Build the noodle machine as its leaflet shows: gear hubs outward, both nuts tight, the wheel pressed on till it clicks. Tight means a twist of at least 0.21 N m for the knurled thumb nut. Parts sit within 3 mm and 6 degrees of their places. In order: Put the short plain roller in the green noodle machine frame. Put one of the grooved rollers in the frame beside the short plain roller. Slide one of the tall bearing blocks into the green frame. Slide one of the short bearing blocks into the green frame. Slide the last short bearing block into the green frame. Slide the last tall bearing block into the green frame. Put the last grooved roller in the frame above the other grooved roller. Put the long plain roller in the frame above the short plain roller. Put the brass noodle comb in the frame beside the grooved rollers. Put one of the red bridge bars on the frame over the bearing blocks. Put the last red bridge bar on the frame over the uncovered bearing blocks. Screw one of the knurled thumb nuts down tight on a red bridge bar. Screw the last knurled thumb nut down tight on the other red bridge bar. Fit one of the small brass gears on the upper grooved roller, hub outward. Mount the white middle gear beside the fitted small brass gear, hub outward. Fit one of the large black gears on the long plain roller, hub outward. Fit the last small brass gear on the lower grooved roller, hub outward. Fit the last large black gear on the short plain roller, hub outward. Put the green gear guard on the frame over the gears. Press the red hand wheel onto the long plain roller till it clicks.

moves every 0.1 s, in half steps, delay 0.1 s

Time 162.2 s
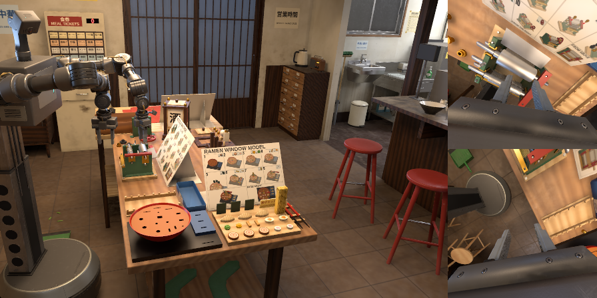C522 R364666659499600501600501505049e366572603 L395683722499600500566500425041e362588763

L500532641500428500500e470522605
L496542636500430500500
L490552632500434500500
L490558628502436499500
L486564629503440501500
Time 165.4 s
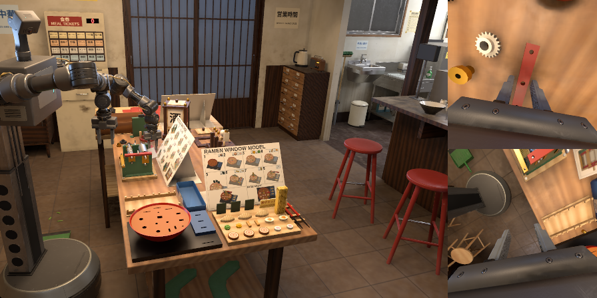C522 R364666659499600501600501505049e366572603 L391733802500600501591500542027e343625800

hold
hold
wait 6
L500484500
L498468496500504500500
L495452487499514498500
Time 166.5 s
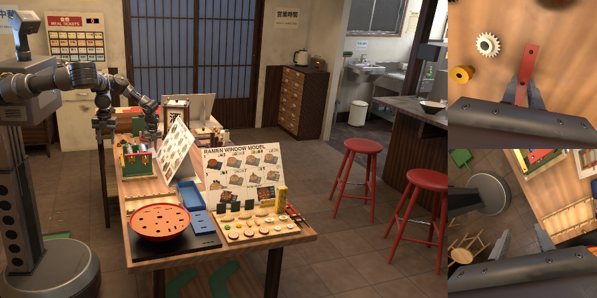C522 R364666659499600501600501505049e366572603 L392732802500600501591500542021e343624800

L486446471500526500500
L475438450500546500500e494438533
L465436430500562500500
L453426413498578501500
L446416406498588501500
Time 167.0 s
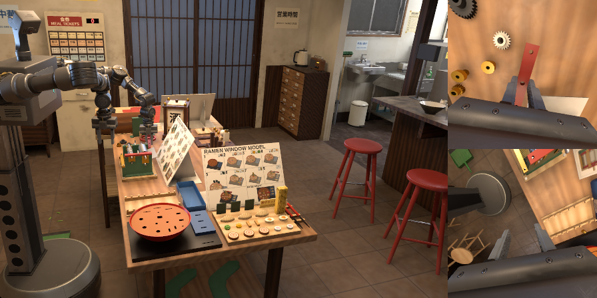C522 R364666659499600501600501505049e366572603 L387718792501600501600499509021e341612808

L450402400499594503500
L455398397501594502500e517422489
L469398389501592502500e528422469
L480406385501586502500e538426450
L494422381501576502500e544442434
